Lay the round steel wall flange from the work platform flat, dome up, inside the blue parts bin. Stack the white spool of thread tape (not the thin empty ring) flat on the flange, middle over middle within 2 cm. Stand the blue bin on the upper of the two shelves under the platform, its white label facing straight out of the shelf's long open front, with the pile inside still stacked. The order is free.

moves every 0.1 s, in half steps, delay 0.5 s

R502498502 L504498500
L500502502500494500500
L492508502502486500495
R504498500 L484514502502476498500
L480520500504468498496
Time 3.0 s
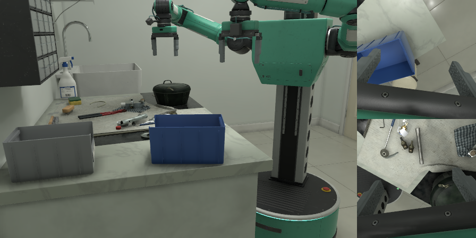C516 R485528622500600501415500553110e503479713 L550526509500600500585500447110e643485507

L478522502504466500500
L478522502504464500497
L478522502504464500500
L476524502504464500497
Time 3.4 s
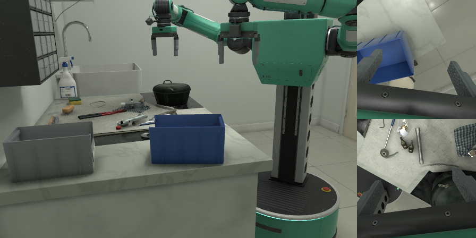C516 R485528622500600501415500553110e503479713 L549528510500600501588501453105e642485507

L476522502504464500500
L476522502504464500496
L476522502504464500500
L476522502504464500497
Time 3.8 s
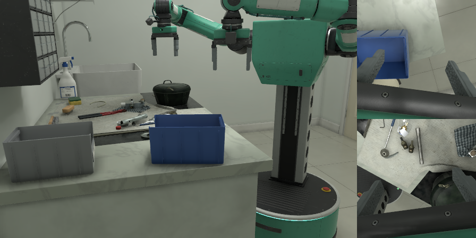C516 R485528622500600501415500553110e503479713 L543533510500600504598500478098e636488509

L476522502504464502500
L476522504504466502497
L476522502504466502500
L476522502504464502496
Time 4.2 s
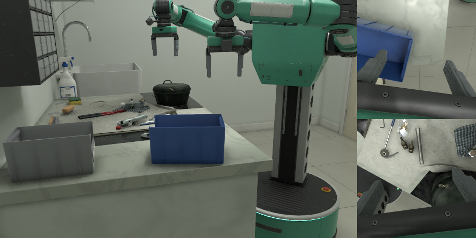C516 R485528622500600501415500553110e503479713 L537538510499600508600500506091e631491511

L476522500504464504500
L476522500502464504497
L476522502502464502500
L474522502504464504497
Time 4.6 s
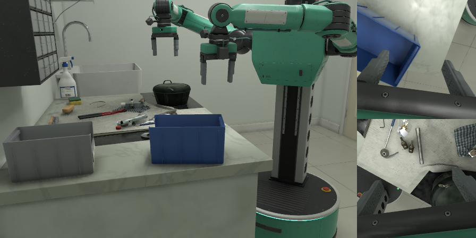C516 R485528622500600501415500553110e503479713 L531544510497599511595500532085e626494514

L474522500504464504500
L476522500502464504496
L476522502502466504500
L476520500502464504497
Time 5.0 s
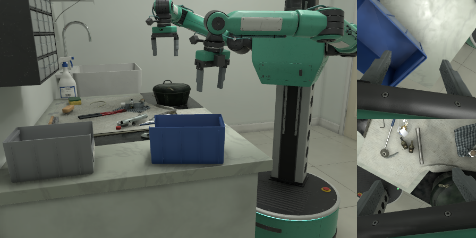C516 R485528622500600501415500553110e503479713 L525549510492599512582500557078e623498515

L474522500502464504500
L474522500502466506497
L476522500502464506500
L476520500500464504497
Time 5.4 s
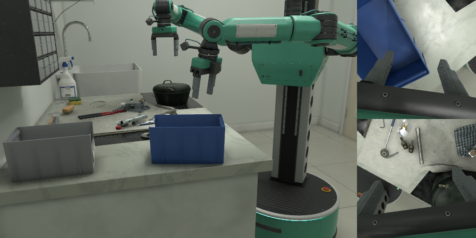C516 R485528622500600501415500553110e503479713 L519554510486598511564500577071e619501518

L476520500500464504500
L476520500500466506500
L480518500500470506500
L486514498500478504500
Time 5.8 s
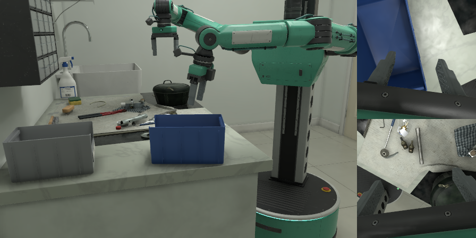C516 R485528622500600501415500553110e503479713 L513560510480598509540500591065e616504520

L494506498500486502500
L500500502500494502497
L502498502500500500497
hold
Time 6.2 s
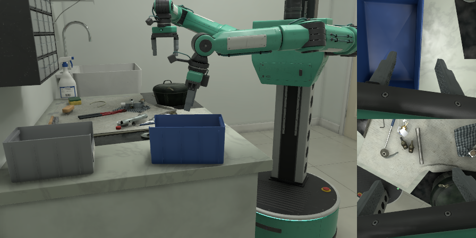C516 R485528622500600501415500553110e503479713 L507565510476597503515500599062e613507523

L504498502500500500500
hold
L504496500
hold
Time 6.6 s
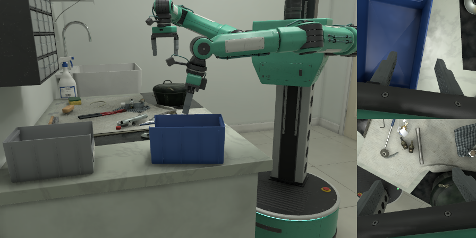C516 R485528622500600501415500553110e503479713 L505566509474597501506500600059e611508525

hold
hold
hold
hold
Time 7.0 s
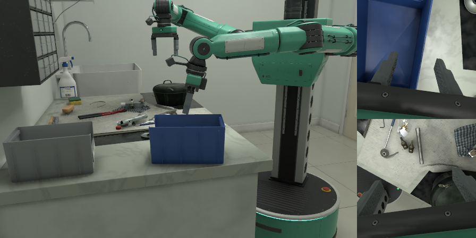C516 R485528622500600501415500553110e503479713 L505566509474597502506500600059e611508525

L506496502
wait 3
L504520508500500500495
L506544514500500500489
L504558510
L504560502500498502496
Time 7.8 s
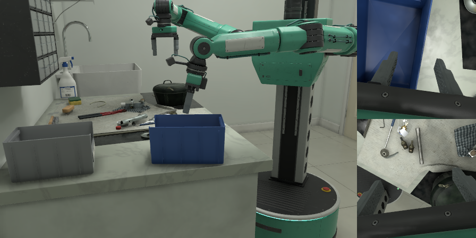C516 R485528622500600501415500553110e503479713 L505566509474597501506500600059e611508524

L502554502
L504544502500500500500
L504524502
Le490500508
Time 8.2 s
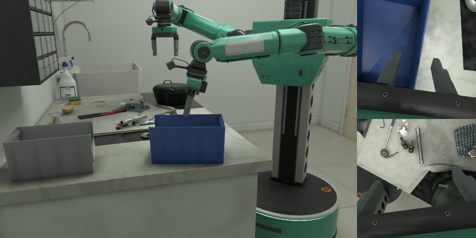C516 R485528622500600501415500553110e503479713 L505571511475597502506500600048e612510524

hold
L502496500500500500460
L502498500500500500460
L502498502500500500460
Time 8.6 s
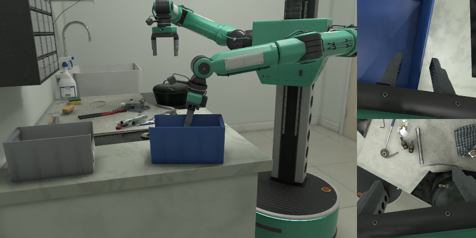C516 R485528622500600501415500553110e503479713 L505583511474597502506500600044e611517524

L504498502
hold
hold
hold
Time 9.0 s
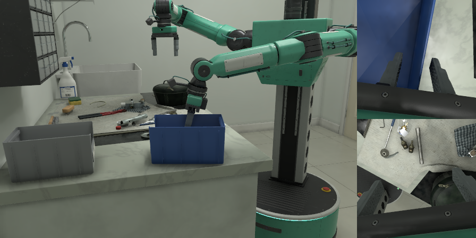C516 R485528622500600501415500553110e503479713 L505584511474597501506500600040e611516525

hold
hold
hold
L506472502504504500500
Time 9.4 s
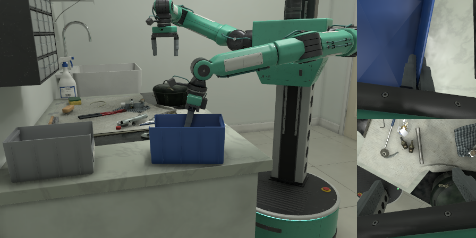C516 R485528622500600501415500553110e503479713 L505584511474597500505501600003e611516525

L510446504504508500500
L522450504500520502500
L532472512498532502500
L538490512498536500500
L538494512498538500500
R502498502 L538496510498538500500
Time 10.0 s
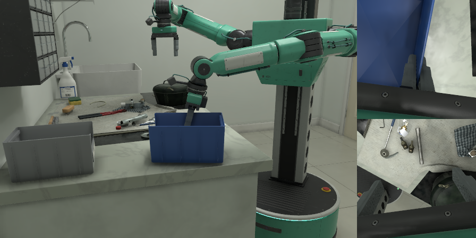C516 R485528622500600501415500553110e503479713 L506583512475597502507500600003e611515524

L536496508498538500500
L536496506500538500500
L536496504500538500500
L532496504498536500500
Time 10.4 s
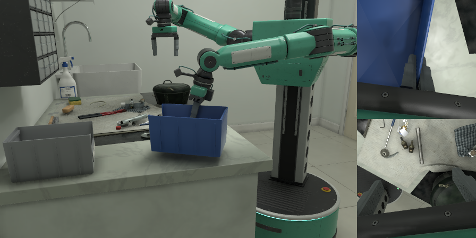C516 R485528622500600501415500553110e503479713 L512576514475597508531500595003e617512518

L532496502498536500500
L532496502500538500500
L532496500500538502500
L528494498498538502500
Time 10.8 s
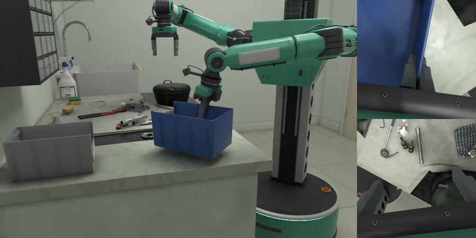C516 R485528622500600501415500553110e503479713 L520576515479597516557499582003e623512513

L526494498498538502500
L526496496500538502500
L526496494500536502500
L524496494498536500500
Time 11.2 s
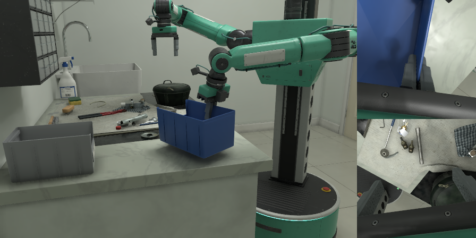C516 R485528622500600501415500553110e503479713 L526576516485597521579499562003e627513510

L520496494498538500500
L518496494500538502500
L516496494500536502500
L516496492498536502500
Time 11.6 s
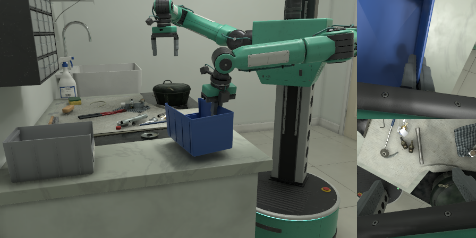C516 R485528622500600501415500553110e503479713 L531576515490596524592500539003e629515509

L514496492498538502500
L514496492500538502500
L512496494500536502500
L508496494500536502500
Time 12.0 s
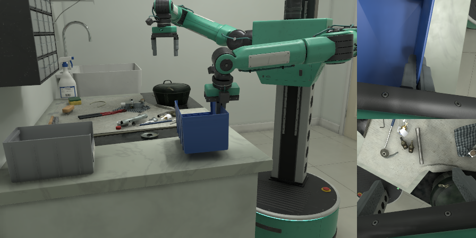C516 R485528622500600501415500553110e503479713 L536576514499596526600499508003e629515509

L506494492500538502500
L506496492500538502500
L504498494500536502500
L504508496500530502500
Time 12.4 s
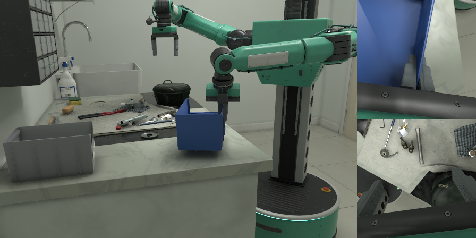C516 R485528622500600501415500553110e503479713 L538576512506597525598500479003e628516510

L504522496500522502500
L504532498500512502500
L502534502
L502520502
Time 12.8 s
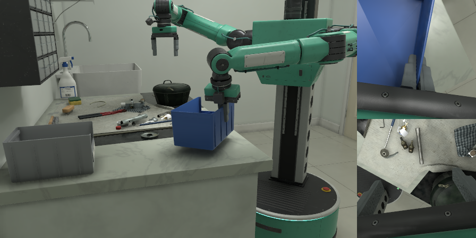C516 R485528622500600501415500553110e503479713 L539576510513597523588500452003e625516512

L504506500502500502500
L504500500
L502498500498500498500
hold
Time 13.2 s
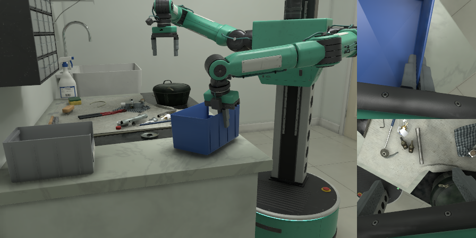C516 R485528622500600501415500553110e503479713 L540582509516597520580499440003e623518514

hold
hold
L504498500498502498540
L504498500498502498540
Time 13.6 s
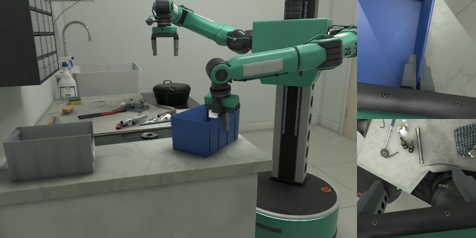C516 R485528622500600501415500553110e503479713 L539584510514597522580502440003e623520513

L504498502500500498533
hold
hold
hold
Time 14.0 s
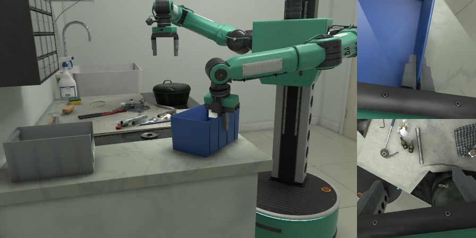C516 R485528622500600501415500553110e503479713 L539584510514597521580501440007e623520514

L502494500
L502474500
L502450502
L504426502
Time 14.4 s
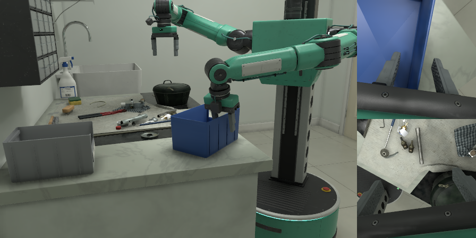C516 R485528622500600501415500553110e503479713 L539584510516596521580500439051e622520514

L504414502
L502424500e496458506
L502448500e494468508
L502474502
L504492502
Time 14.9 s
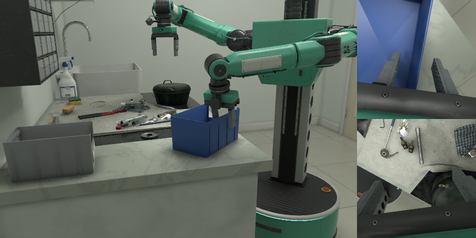C516 R485528622500600501415500553110e503479713 L539579510516597521579500439051e622517514

hold
hold
R504516498492498500500 L518496518496506502500
R506538492482494498500e492554522 L536496538492512506500
